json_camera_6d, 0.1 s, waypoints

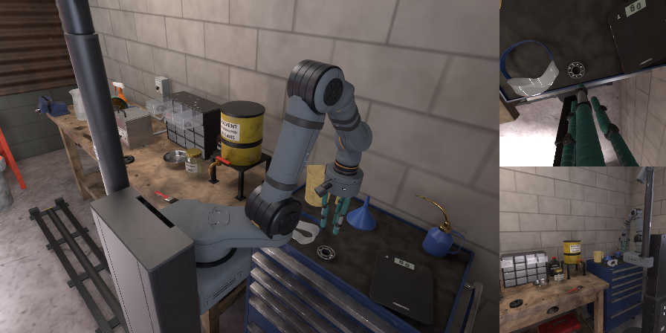R 256 180 884, -4 86 50, 97 15 -18, 35. Base. Camera 841, 4 -86 -51
{"arm": {"position": [0.256, 0.180, 0.884], "rotation": [0.229, -0.484, 0.845, 0.973, 0.150, -0.178], "gripper": 0.035}, "base": [0.000, 0.000, 0.000]}

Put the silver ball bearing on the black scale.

{"arm": {"position": [0.255, 0.210, 0.911], "rotation": [0.229, -0.495, 0.838, 0.972, 0.155, -0.173], "gripper": 0.035}, "base": [0.000, 0.000, 0.000]}
